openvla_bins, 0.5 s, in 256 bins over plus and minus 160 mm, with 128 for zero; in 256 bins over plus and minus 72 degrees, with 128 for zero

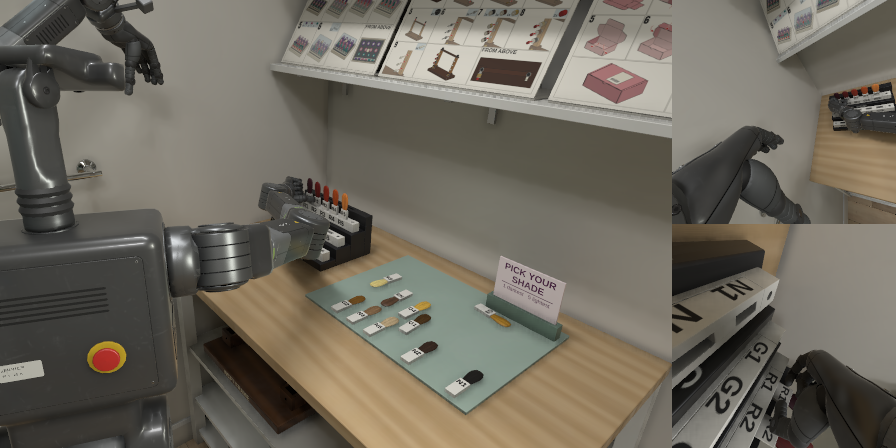R -82 -89 1534, 81 1 58, -55 -29 78, 11, tips 18 29 106, 18 65 108, 7 45 63, -10 43 56, -22 42 51. L -426 -310 1058, -2 89 46, -20 45 -87, 96, tips 15 12 123, 21 -106 124, 4 -106 125, -13 -107 122, -28 -104 102. Base. Camera 650, 3 -92 -39

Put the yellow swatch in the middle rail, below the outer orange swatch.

124 129 125 128 128 128 43 127 126 128 127 130 128 128 127 136 128 126 132 128 127 130 128 128 128 128 128 128 255 128 128 128 128 128 128 128 128 128 128 128 128 128 128 128 128 128 128
